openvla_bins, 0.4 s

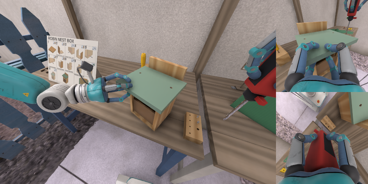R 242 -29 165, -2 75 66, 37 -61 70, 34, tips 0 -25 122, 22 0 122, 0 23 122, -25 0 122. L -32 -19 317, 97 -16 20, 19 -6 -98, 17, tips 0 18 121, 19 0 122, 0 -13 122, -13 0 122. Base. Head 12 42. Camera 1244, 0 -74 -67

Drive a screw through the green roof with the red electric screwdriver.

138 125 186 128 126 127 39 128 128 128 128 128 128 128 128 128 128 128 128 128 128 128 128 128 128 4 128 128 128 128 128 128 129 128 129 128 128 128 128 128 128 128 128
